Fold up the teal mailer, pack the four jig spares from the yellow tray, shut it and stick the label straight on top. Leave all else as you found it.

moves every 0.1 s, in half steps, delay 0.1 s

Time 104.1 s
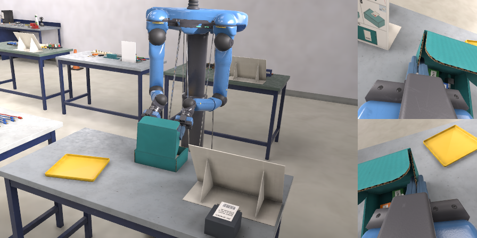C520 R455681691459557428414502550006e468656812 L505680669475557421404498529007e570656777

R511526526467500515500 L511530526467500515500
R510528520471498514500 L509530518468500513500
R508526514476498512500 L506528515475500509500
R505524511480498510500 L503526512479502508500
R505524509482500509500 L505526509479502508500
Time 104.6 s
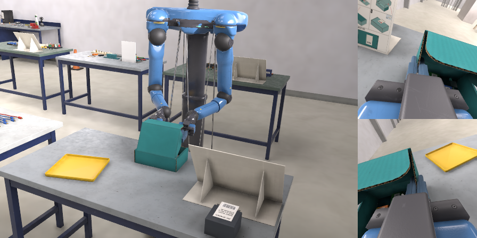C520 R458686698453527416413505549006e465655823 L508686676471527408404495529007e580655786

R504524507482500509500 L504528507481502507500
R502522508482498511500 L502526508481502507500
R501516504488498507500 L499520504487502506500
hold
R499502496
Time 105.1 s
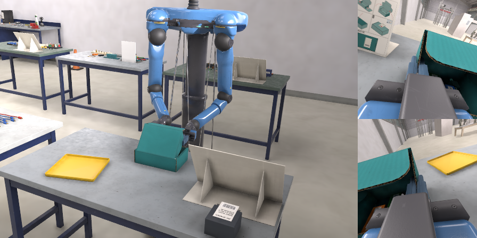C520 R459691701453507412412506547006e465655823 L509691679468507406406493532007e580655786

hold
L497506497499500498518
L499506496499502496500
L501506496498506494500
L509504512504508491500
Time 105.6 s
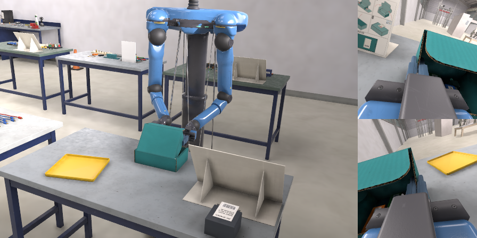C520 R459691701453507412412506547006e465655822 L510691679466506406406494533006e580655786

L522502536511510487500
R499502498 L526498535515506488500
L524496519514504490500
L518496506514502492500
L518496504514502492500
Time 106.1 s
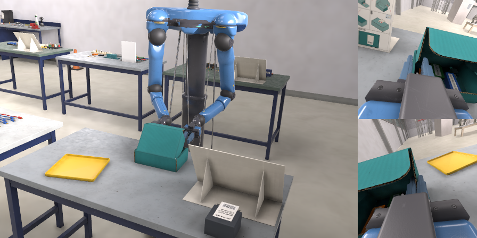C520 R459691701453507412412506547006e465655822 L515691685462520410408499539024e586653795

L518496504514502492500
L519496501514500492500
L516492498516500492500
L514490492518500491500
L512490493520500490500
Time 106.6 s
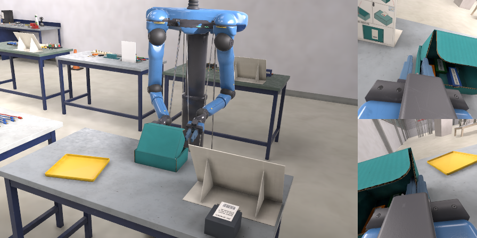C520 R459691701453507412412506547006e465655822 L520689686464536414408500539024e587651800

L512490493521502492500
L512490493519502493500
L513488494520500490500
L510472491529500486500
L507452486539500483500
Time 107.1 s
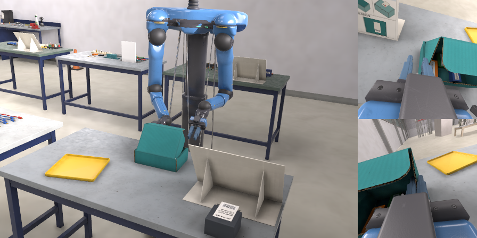C520 R459691701453507412412506547006e465655822 L524685684467556424408500540024e583652799

L505444486542502480524
L503444489534514472500
L498448492524530467500
L495460495514546465500
L491472496501558465500
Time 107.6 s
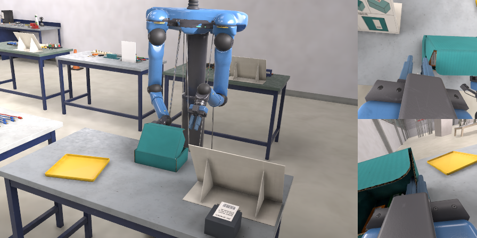C520 R459691701453507412412506547006e465655822 L524670681475582449417509555029e571656778

L489476499495562464500
L487478499495562466500
L478480502495564466500
L469486506495564466500
L456490512495562466500
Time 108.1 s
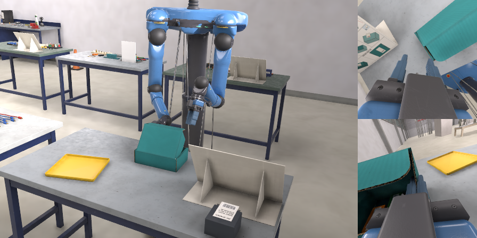C520 R459691701453507412412506547006e465655822 L520664682477589461470532590048e565655765

L444494515495562464500
L441498518495562466500
L439500518496556470500
L432506524499536480500
L423514529500518492500
